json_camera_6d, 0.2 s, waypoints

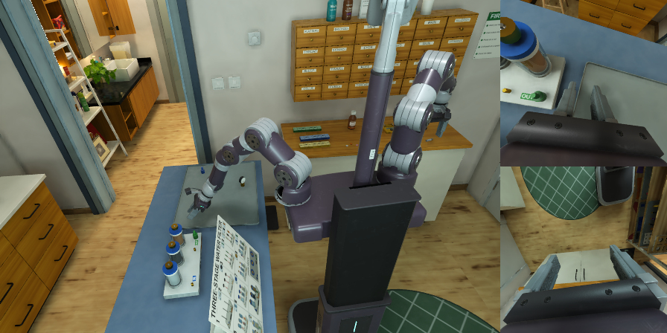R 757 -135 1265, 6 80 59, -99 11 -4, 94. L -287 229 1432, -58 70 42, -12 -58 80, 30. Base. Camera 1111, -6 -81 -59
{"right": {"position": [0.757, -0.135, 1.265], "rotation": [0.101, 0.584, -0.805, -0.993, 0.111, -0.044], "gripper": 0.094}, "left": {"position": [-0.287, 0.229, 1.432], "rotation": [-0.807, -0.413, -0.421, -0.123, -0.581, 0.805], "gripper": 0.030}, "base": [0.000, 0.000, 0.000]}

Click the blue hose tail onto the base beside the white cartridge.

{"right": {"position": [0.758, -0.136, 1.267], "rotation": [0.101, 0.586, -0.804, -0.993, 0.108, -0.046], "gripper": 0.094}, "left": {"position": [-0.287, 0.229, 1.434], "rotation": [-0.815, -0.405, -0.415, -0.124, -0.579, 0.806], "gripper": 0.031}, "base": [0.060, -0.004, 0.000]}
